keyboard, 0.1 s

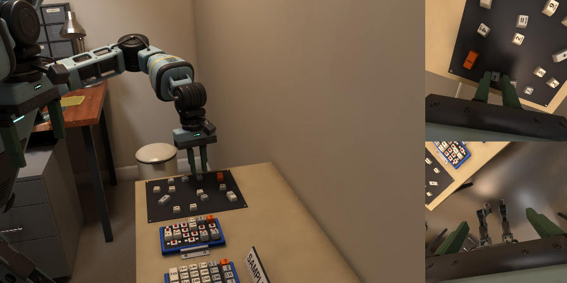R -323 264 634, 0 100 0, -21 0 -98, 110. L -72 510 984, 4 99 -10, -94 0 -35, 22. Base. Camera 546, -3 40 92, 100 6 0

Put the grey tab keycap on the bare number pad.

L> a1 f8
